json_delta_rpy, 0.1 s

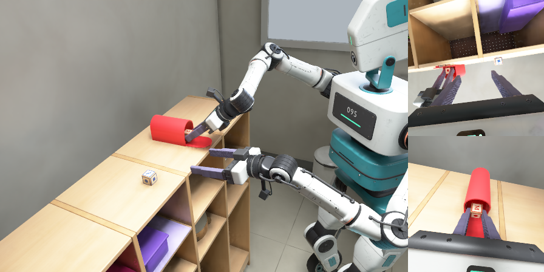R 665 -203 30, 57 -51 -64, -66 -75 0, 33. L 677 10 58, 62 -75 -22, 77 64 0, 92. Camera 869 799 639, -21 -83 -52, -96 29 -8

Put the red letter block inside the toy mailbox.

{"right": {"position": {"x": 5.2, "y": -4.4, "z": -2.0}, "rotation": {"roll": 0.2, "pitch": -0.1, "yaw": -0.1}, "grip": 0.18}}
